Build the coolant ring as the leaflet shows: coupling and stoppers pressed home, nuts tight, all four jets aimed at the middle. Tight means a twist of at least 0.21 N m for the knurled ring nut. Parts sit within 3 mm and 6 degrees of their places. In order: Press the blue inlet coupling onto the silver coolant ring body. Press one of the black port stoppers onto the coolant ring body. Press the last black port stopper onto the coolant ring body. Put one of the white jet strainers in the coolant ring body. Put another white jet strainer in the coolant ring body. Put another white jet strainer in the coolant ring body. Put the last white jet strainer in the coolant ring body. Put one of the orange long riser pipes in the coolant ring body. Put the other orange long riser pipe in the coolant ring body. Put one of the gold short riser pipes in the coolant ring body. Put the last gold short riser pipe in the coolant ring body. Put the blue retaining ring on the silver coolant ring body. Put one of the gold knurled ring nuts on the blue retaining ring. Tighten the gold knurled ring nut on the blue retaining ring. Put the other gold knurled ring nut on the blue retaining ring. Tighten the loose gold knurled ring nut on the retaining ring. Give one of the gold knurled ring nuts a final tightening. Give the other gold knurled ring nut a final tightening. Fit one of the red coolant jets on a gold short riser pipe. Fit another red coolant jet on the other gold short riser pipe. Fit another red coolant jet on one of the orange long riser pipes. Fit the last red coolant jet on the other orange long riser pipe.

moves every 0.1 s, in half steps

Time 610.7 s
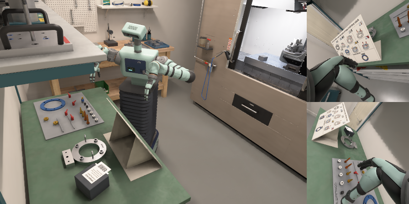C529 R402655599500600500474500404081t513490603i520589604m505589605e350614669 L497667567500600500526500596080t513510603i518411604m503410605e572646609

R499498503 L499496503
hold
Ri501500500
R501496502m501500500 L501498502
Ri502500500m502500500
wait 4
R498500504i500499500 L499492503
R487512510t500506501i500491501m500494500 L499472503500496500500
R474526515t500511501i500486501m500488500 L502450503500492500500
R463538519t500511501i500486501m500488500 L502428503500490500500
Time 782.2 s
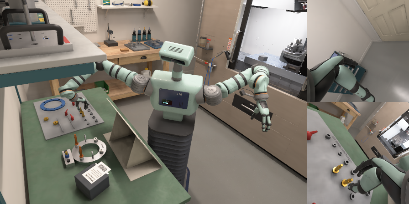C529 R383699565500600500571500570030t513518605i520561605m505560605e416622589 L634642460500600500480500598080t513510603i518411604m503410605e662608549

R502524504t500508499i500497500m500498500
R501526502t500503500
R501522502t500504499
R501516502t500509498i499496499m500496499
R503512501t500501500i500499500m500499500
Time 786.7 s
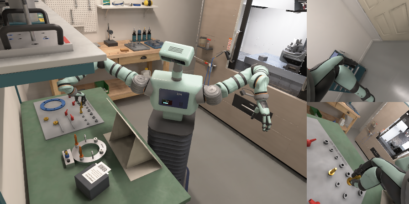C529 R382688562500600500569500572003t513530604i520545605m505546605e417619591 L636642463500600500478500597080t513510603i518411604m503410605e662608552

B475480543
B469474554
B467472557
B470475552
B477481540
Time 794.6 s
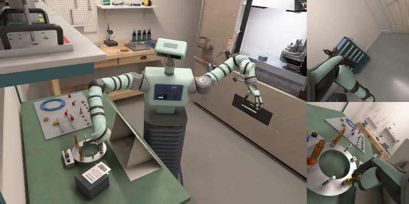C529 R435698472500600506474494596003t513530604i520545605m504546605e427626511 L644642507500600500457500590080t513510603i518411604m503410605e649608601

R500506502
R500504502
hold
R499500502
hold
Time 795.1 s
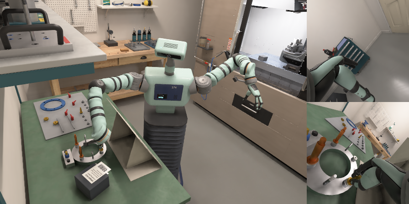C529 R436699472500600506474494596002t513530604i520545605m504546604e427627511 L644642507500600500457500590080t513510603i518411604m503410605e649608601

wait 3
Rm501493496
hold
hold
Rt500507498i499497499m500496498
Rt499500500i500499500m499499500
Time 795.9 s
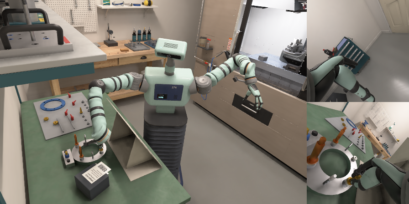C529 R436699472500600506474494596003t513530604i520545605m505546605e427627511 L644642507500600500457500590080t513510603i518411604m503410605e649608601

Rt500499500i500501500m499500500
Rt500498500i500502500m499501500
Rt500498500i500503500m500502500
Rt500498500i500503500m500503500
Rt500491500i500512500m500511500
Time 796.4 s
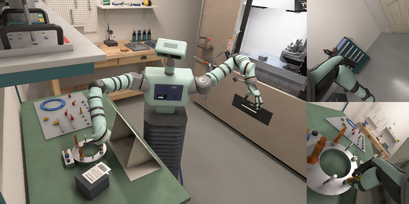C529 R435699472500600506474494596009t513527604i520548606m504548605e427627511 L644642507500600500457500590080t513510603i518411604m503410605e649608601

Rt500490500i500513500m501512500
Rt500493500
hold
hold
hold
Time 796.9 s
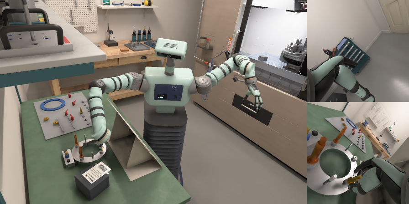C529 R435699472500600506474494596030t513518604i520561606m505560605e427627511 L644642507500600500457500590080t513510603i518411604m503410605e649608601

R500490502
R500480502
R499468502
R499460502
R498458507
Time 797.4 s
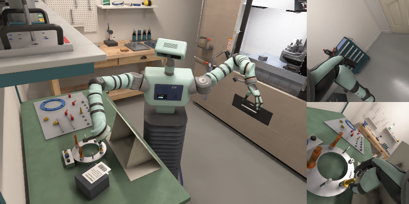C529 R435692472500600506474494596030t513518604i520561606m505560605e427624512 L644642507500600500457500590080t513510603i518411604m503410605e649608601

R494460516
R482466533
R468478555500502500500
R457488575500504500500
R449494585500506500500
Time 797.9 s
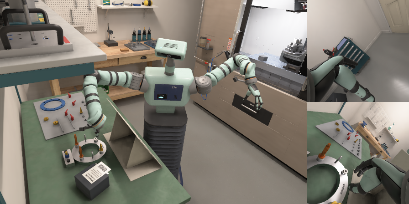C529 R428686485500600505476495597030t513518604i520561606m505560605e418618523 L644642507500600500457500590080t513510603i518411604m503410605e649608601

R448496589500508500500
R449498591500508500500
R449500591500508500500
R449498591500506500500
R449498591500506500500
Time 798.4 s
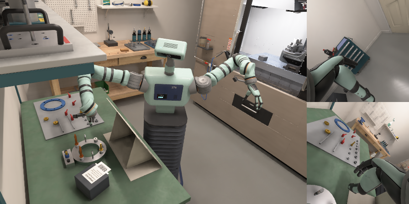C529 R413686510500600503482497598030t513518604i520561606m505560605e404618548 L644642507500600500457500590080t513510603i518411604m503410605e649608601

R449498591500508500500
R447498592500508500500
R449500591500506500500e488526602
R449498591500506502500e501508595
R447496592500506502500e512490588
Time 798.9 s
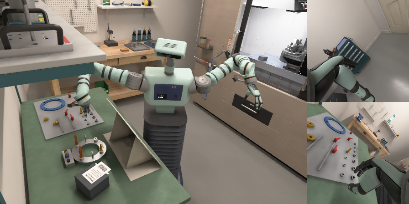C529 R399686535501600502489498599030t513518604i520561606m505560605e400624577 L644642507500600500457500590080t513510603i518411604m503410605e649608601

R449496591500506502500e520480581
R449496591500508502500e527470576
R449496591500508502500e530472569
R449496591500506502500
R450498589500506502500
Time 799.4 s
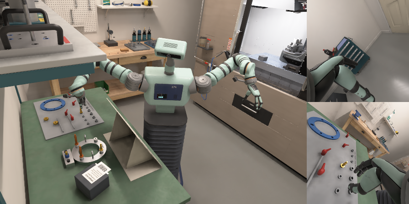C529 R385686559501600501495499600030t513518604i520561606m505560605e407618598 L644642507500600500457500590080t513510603i518411604m503410605e649608601

R451500584500506502500e532480546
R458506572498506500500
R466518560
R476530543500502502500e504500509
R487538524500502502500e496500493
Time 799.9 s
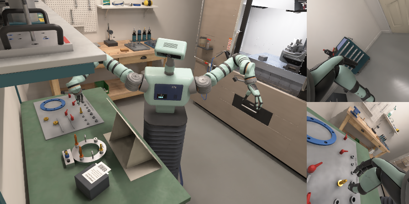C529 R376692575500600500500500600030t513518604i520561606m505560605e413616607 L644642508500600500457500590080t513510603i518411604m503410605e649608601

R494538510e492500485
R499532504e491498482
R500520502e492496485
hold
R502498501
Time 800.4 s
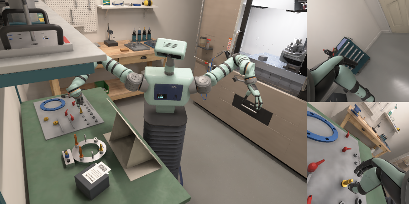C529 R375699576500600500500500600030t513518604i520561606m505560605e411616603 L644642507500600500457500590080t513510603i518411604m503410605e649608601

hold
hold
hold
R500498500
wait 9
R502510500t500501500i500498500m500499500e496498491
R502522501t500505500i499497500m500498500e493494481
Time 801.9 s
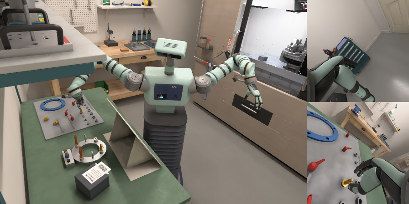C529 R375700576500600500500500600030t513518604i520561606m505560605e410616602 L644642508500600500457500590080t513510603i518411604m503410605e649608601

R502526501t500502500i500497500e491498480
R500524502t500502500e492502484
R500518502t500508499i500495499m500496499e492502485
R500512502t500501500i500498500m501500500e495500489
R500504500t500506499i499496499m500497499
